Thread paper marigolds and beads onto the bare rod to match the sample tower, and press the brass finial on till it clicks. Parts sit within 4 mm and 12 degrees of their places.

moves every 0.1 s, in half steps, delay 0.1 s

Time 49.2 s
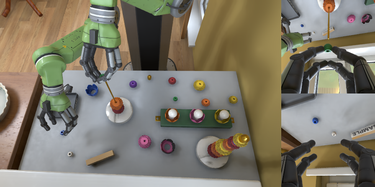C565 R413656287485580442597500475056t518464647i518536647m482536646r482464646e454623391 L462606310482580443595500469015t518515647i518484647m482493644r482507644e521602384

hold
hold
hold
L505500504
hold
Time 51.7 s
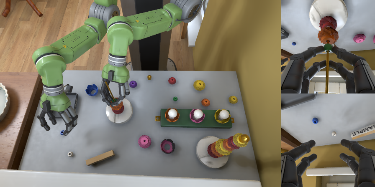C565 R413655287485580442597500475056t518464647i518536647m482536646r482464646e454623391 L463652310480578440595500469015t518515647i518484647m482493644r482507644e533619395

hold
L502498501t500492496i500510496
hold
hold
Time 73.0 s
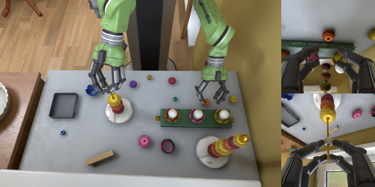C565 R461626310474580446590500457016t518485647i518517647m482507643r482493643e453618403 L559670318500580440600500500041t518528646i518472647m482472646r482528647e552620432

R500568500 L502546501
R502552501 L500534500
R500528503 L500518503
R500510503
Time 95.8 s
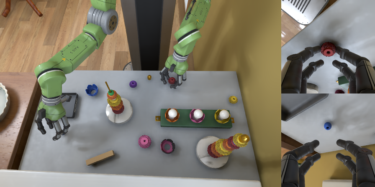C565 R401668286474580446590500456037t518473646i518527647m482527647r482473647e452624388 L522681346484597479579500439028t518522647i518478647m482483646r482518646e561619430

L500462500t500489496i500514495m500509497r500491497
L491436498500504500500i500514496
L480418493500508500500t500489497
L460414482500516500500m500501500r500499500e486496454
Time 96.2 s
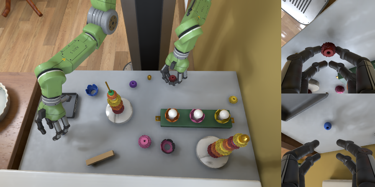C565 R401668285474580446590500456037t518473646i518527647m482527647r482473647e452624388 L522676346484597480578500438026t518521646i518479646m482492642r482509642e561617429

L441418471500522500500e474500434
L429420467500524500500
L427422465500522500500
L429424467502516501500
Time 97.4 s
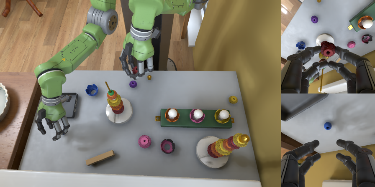C565 R401668285474580446590500456037t518473646i518527647m482527647r482473647e452624388 L483625325481596480571500429026t518521646i518478647m482493642r482508642e537601391

L434428458499484502500
L433438452500486500500
L435450450501490498500
L448466459503494500500
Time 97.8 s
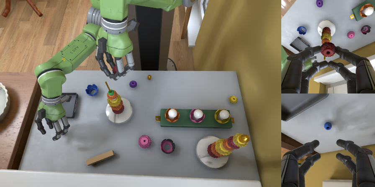C565 R401668285473580446590500456037t518473646i518527647m482527647r482473647e452624388 L471612318483596479577500436026t518521646i518478647m482493642r482508642e524588379

L465478470500496500500
L486490486
L497494497
hold
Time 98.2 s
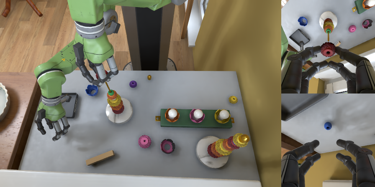C565 R401668285474580446590500456037t518473646i518527647m482527647r482473647e452624388 L460605309485597480580499440026t518521646i518478647m482493642r482508642e517580372

hold
hold
hold
L502502501
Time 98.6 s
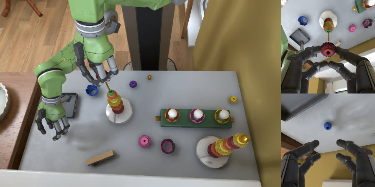C565 R401668285474580446590500456037t518473646i518527647m482527647r482473647e452624388 L460605309485597479580500440026t518521646i518478647m482493642r482508642e517580372

hold
hold
hold
Rt500501500i500499500m500498500r500502500 L503516503
Rt500504499i500493498m500493498r500507498e498498499 L503532503502498501500e503528500
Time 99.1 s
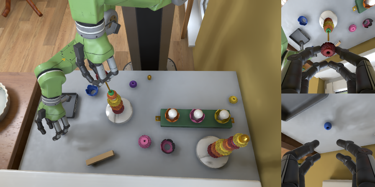C565 R401668285474580446590500456037t518473646i518527647m482527647r482473647e452624388 L460605309485597479580500440026t518521646i518478647m482493642r482508642e517581372

Rt500502500i500498500m500498500r500502500 L505536504
R502500501t500502500i500497500m500497500r500503500 L503532503
R502510501t500505499i500494499m500493499r500507499 L503534503
R503524503t500500501i500501500m500501500r500499500 L503538503
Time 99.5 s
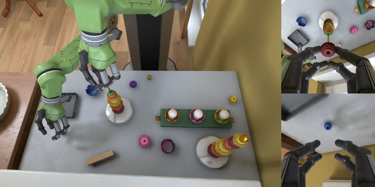C565 R401668285474580446590500456032t518476646i518523646m482523646r482477646e452624388 L461612309484597480580501441026t518521646i518478647m482493642r482508642e518586373

R503540503497500500500t500499501i500502501 L502554504
R503548503 L500566503
R503544503m500502501r500498501 L500562503
R502532504 L503546503
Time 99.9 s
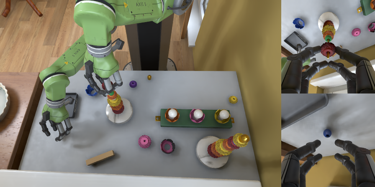C565 R401675285474580446590500456031t518477647i518523647m482523646r482477646e453625388 L461623309485597480581500441026t518521646i518478647m482493642r482508642e519592374

R502516504 L503524503
R502504501
hold
hold
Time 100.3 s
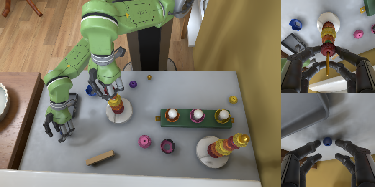C565 R401680285474580445590500456031t518476647i518524647m482524647r482476647e453626389 L461629309484597480580500441026t518521646i518478647m482493642r482508642e520595375

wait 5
R500498503500498500500t500506500i500494500m500494500r500506500 Lt500495498i500508498
R502498504500496500500t500512500i500488500m500488500r500512500 L503498503500496500500t499500500i500501500
Rt500507500i500494500m500493500r500507500 Lt500501500i500499500m500499500r500501500
R502498501500498500500t500505498i500492497m500492497r500508497 L502498501500496500500t500501500i500498500m500498500r500502500
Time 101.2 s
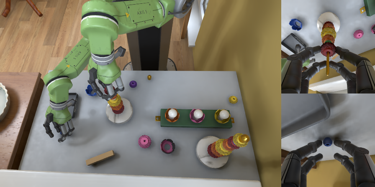C565 R401680286474580445591500457020t518482647i518519647m482519647r482481647e453626389 L461629309485597480581500441028t518522646i518478647m482493642r482508642e520595375

R502498501500496500500t500507496i500489495m500491496r500509496 Lt501502499i500498499m500497500r500503500
R502494501 L503498505500498500500t500503500i500498500m500496501r500504501
R502478501t500508497m500494498 L513496519t500508500i500493500m500485503r500514503
R503456503i500490497 L527492536t500509500i500492500m500481503r500518503
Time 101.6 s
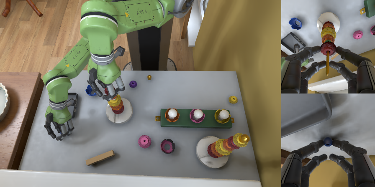C565 R401680286476580445591500459016t518484646i518516646m482510644r482490644e453626389 L461629309485597479582500443032t518524646i518476647m482491642r482510642e520595375

R512426505m500499500 L548488561498498499500t500506500m500483503r500516503
R525408508503502500500t500507498 L565486575499496502500m500489501r500511501
R546400510506506499500 L582498564499486502500i500499500m500494501r500506501
R565404513508508496500 L597514540496472502500
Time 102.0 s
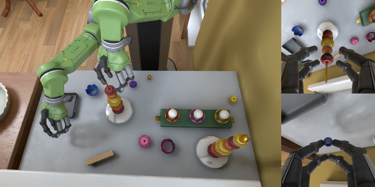C565 R403667286475580445591500459016t518485646i518517647m482507643r482492643e453624389 L469627320485596478583500444048t518532646i518468647m482471646r482529646e528599384

R572408513509510495500 L608530515493460502500
R573410512509510495500 L614536501492452504500e563540553
R573410512509510495500 L616540495492448501500
R574410515508510494500 L616540495492448501500
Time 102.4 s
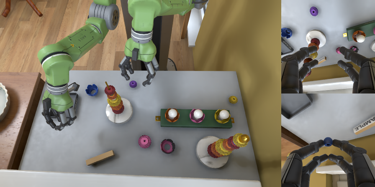C565 R417648289474583451588501453016t518485646i518516647m482507644r482492643e454621389 L490632324489595470594501467049t518532646i518468647m482468647r482531646e541606397

R574408515508510494500 L616540498490448499500
R575408516509510495500 L617540501488448498500
R576410519508508496500 L615538500488448498500
R579414524505504497500 L615540497488448498500
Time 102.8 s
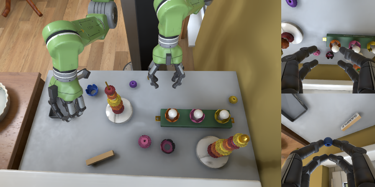C565 R432630292473587458585500447016t518485646i518516647m482507644r482492643e455615384 L514640323501593462600501503049t518532646i518468647m482468647r482532646e551611408

R581420531501500498500 L613540498488448495500
R583426544496496502500 L612540500490448494500
R583440557489488507500 L612538500490450494500
R578454565485482508500 L612538500490450494500
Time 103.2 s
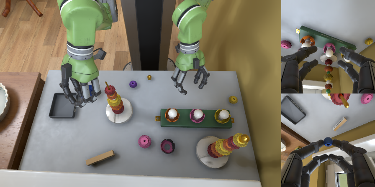C565 R448613298473587458585500447016t518485646i518516647m482507644r482492643e457608384 L538649322517590459592500539049t518532646i518468647m482468647r482532646e556613417

R563470558485482508500 L611540502489448491500
R543480542489486507500e494518529 L609540500489448491500e498504506
R522492521495492503500 L609540497492448491500
R508498506 L609540497492448491500
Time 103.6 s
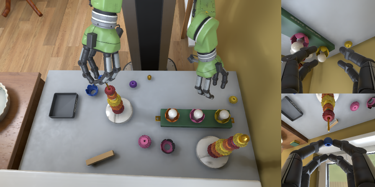C565 R460606309474581447590500456016t518485646i518516647m482507644r482492643e456609394 L559655323533586461576500565049t518532646i518468647m482468647r482532646e555615420

L606538495493450489500
L601536498493454489500
L579528499495462491500
L555520499498472493500
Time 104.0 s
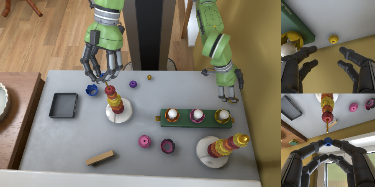C565 R462606310474580445591500458016t518485646i518516647m482507644r482492643e456610394 L584664322551582474545500589049t518532646i518468647m482468647r482532646e554617416

L528508500498486496500
Le501512493
hold
L500498500500500500500
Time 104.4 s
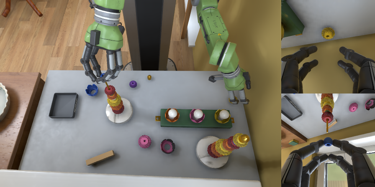C565 R462606310474580446591500458016t518485646i518516647m482507644r482492643e456610394 L592667323557580480533500594049t518532646i518468647m482468647r482532646e553618412

hold
R500502503 Lt500498500i500503500m500503500r500497500
R499514502 L499500502i500504499m500504499
R497526500 L499502502t500494499i500510498m500509498r500491498
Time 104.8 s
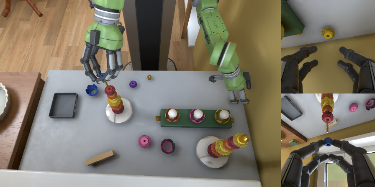C565 R462606310474580446591500458016t518485646i518516647m482507644r482492643e456610394 L592667322557580480533500594048t518532646i518468647m482468647r482531646e553618412

R497530500 L499512502500498500500t500499500i500501500m500501500r500499500
R499530502 L500526500500494500500t500496499i500505499m500505499r500495499
R499538502 L500542500500494500500t500501501i500497501m500497501r500503501
R499548502 L500550500500496500500m500497501
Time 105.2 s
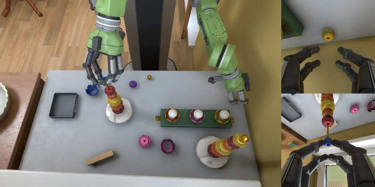C565 R462612310474580446591500458016t518485646i518516647m482507644r482492643e456614396 L592670322557580481531500595038t518528646i518474646m482474646r482526646e553619411

R499550502 L500546500500498500500
R499544502 L499536502
R500526503 L499518502
hold
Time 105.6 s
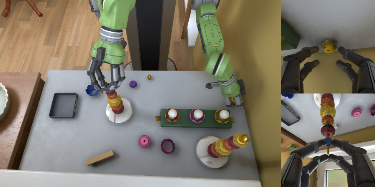C565 R462621310474580446591500458016t518485646i518516647m482507644r482492643e454619400 L592679322558580483529500596041t518529647i518472647m482472647r482528646e554620409

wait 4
L499500502
hold
hold
hold
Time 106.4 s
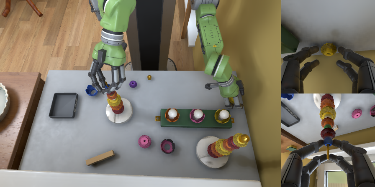C565 R462623310474580446591500458016t518485646i518516647m482507644r482492643e454619400 L591680322558580482529500596041t518529647i518472647m482471647r482528646e553621409

R499498502500498500500t500503499i500494498 L502498501t500494500i500506500m500506500r500495500
Rt500500501i500499500r500501500 L502498501500502500500t500488500i500511500m500511500r500489500
R500500503500496500500t500499500i500501500m500501500r500499500 L502500501500504500500t500487500i500512500m500512500r500488500
Rt500499499i500502500m500502500r500498500 L502500501500504500500t500498499i500502499m500502499r500498499
R500500503500496500500t500498499i500502500m500503500r500497500 L502500501500504500500t500497497i500507497m500503498r500497498
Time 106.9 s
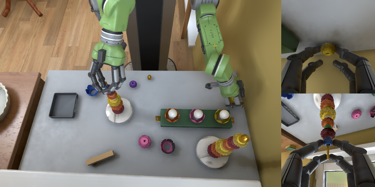C565 R462623310475580445592500460019t518483647i518518647m482508644r482492643e454619401 L592680322557580482531500595028t518521648i518477648m482482647r482518647e554621410

R502498504t500497499i500503499m500504500r500496500 L502496501t500493496i500512495m500507496r500494496
R507496516t500494500i500506500m500511502r500489502 L499480502t500491497i500513496m500509497r500491497
R516494537i500505500m500512502r500489502 L496458502499502502500t500490497i500513496m500508498r500492498
R527490559m500510502r500490502 L484434500499506502500i500513496
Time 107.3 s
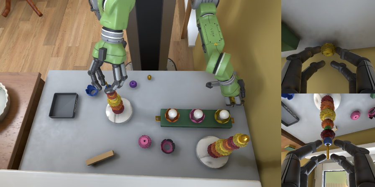C565 R463622312476580445592500461028t518478646i518522647m482515645r482485644e453619402 L592678322557580481533500595027t518521646i518479646m482488643r482512643e553620410

R533484572m500506501 L469416500500512500500
R532478561501498498500r500496501 L440418497502522501500
R528474532503498497500m500502501r500498501 L416428495502532501500e503490515
R520462485507496498500 L401436493503538503500e504496514
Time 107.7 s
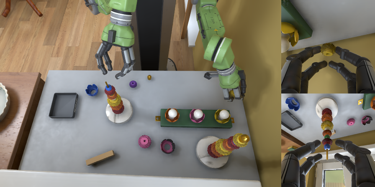C565 R469619324477580445592500462031t518476646i518524647m482523646r482477646e447616407 L583662321553581474543500590026t518521646i518479646m482491643r482509642e554617413

R514450449510494498500 L400438492503538503500
R505442423512492495500 L400438489502538504500
R494444414512490495500 L398438491503538505500
R467460418512486495500 L397436492505540504500
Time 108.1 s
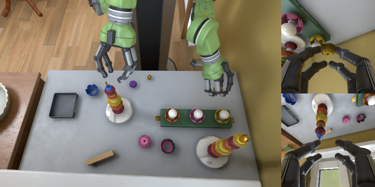C565 R471609313481585450594500466031t518476646i518524647m482524647r482476647e455609397 L562649319543582462566500575026t518521646i518479646m482491643r482509642e554616415

R441486427514484493500 L397436492503540503500
R417516443512484495500 L397436492503540503500
R404536459511484496500 L396436494503538503500
R401548472511484499500 L396436494505538504500
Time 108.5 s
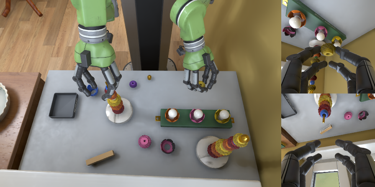C565 R459608299489590458597500476031t518476646i518524647m482524647r482476647e458604383 L541636317530583453584500554026t518521646i518479646m482491643r482509642e553613411

R400552482511486499500 L397436495505538504500
R399552493510490498500 L399434493504540501500
R398550506510496498500 L399436493504540501500
R400544526511504499500 L396438494503538503500
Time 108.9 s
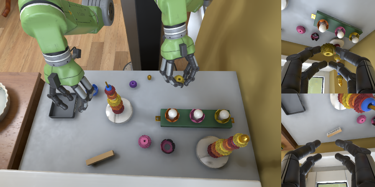C565 R441618295494593464599500484031t518476646i518524647m482524647r482476647e454606378 L522625315518585450594500533026t518521646i518479646m482491643r482509642e548609403

R403538541511512499500 L396444494502538501500
R411532556508518499500 L393450494499540502500
R422526562508520499500 L390454494499540502500
R439518554507516501500 L390464494496540502500
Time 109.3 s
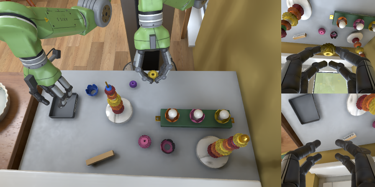C565 R419627304494596472597499476031t518476646i518524647m482524647r482476647e450608380 L497612313502585448600499502026t518521646i518479646m482491643r482509642e539603394

R458512538504512501500 L389472493492540504500
R479506519504508501500 L387482492489540504500
Re505482509 L390486491489536504500
R503498503 L411490494491530505500
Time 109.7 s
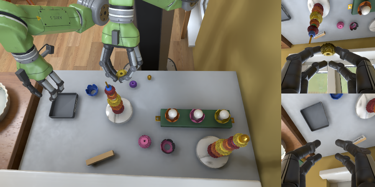C565 R411629310492597476595500469031t518476646i518524647m482524647r482476647e449608383 L473607311486583445597499475026t518521646i518479646m482491643r482509642e529599388

L440492497493522505500
L472496500
L492498501
L502500501499502502500
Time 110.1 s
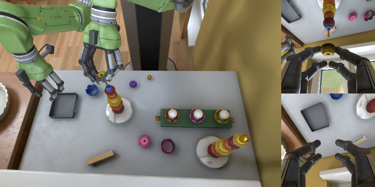C565 R411629310492597476595500469031t518476646i518524647m482524647r482476647e450607384 L462606309478580445593500463026t518521646i518479646m482491643r482509642e524598386

hold
hold
hold
R500498503
L502500504
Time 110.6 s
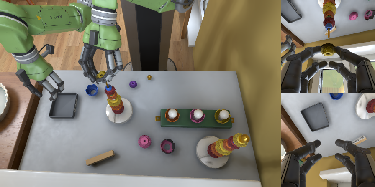C565 R411629310492597476595500469031t518476646i518524647m482524647r482476647e449607384 L462606309477580444593500462026t518521646i518479646m482491643r482509642e524599386

L505500504
hold
hold
hold
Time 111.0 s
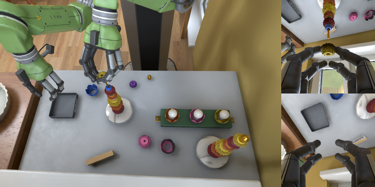C565 R411629311492597476595500469031t518476646i518524647m482524647r482476647e449607384 L462606309477580444593500462026t518521646i518479646m482491643r482509642e524599386

L502512504e498516499
L502524504e502524501
L502530504e506522505
L503524503e509510508
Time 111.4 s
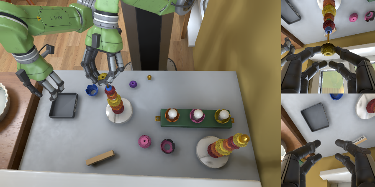C565 R411629311492597476595500469031t518476646i518524647m482524647r482476647e449608383 L462609310477580444593500462026t518521646i518479646m482491643r482509642e524602386

L503528503
L502530504
L502534504
L502532501
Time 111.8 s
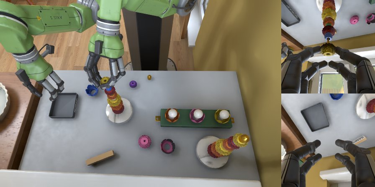C565 R411629311492597476595500469031t518476646i518524647m482524647r482476647e449607383 L462614310477580445593500462026t518521646i518479646m482491643r482509642e526604388

L502520501
hold
hold
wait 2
Lt500493498i500510497
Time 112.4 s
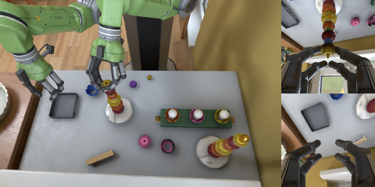C565 R411629311492597476595500469031t518476646i518524647m482524647r482476647e449607383 L462619310477580444593500462026t518521646i518479646m482491643r482509642e527606389

L502498501500502500500t500498499i500504499
L502500501500504500500t500501500i500499500m500499500r500501500
L503500503500504500500t500501500m500498500r500502500
L502498504500504500500t500501500i500498500m500497500r500503500
L503496505t500502500i500498500m500497500r500503500
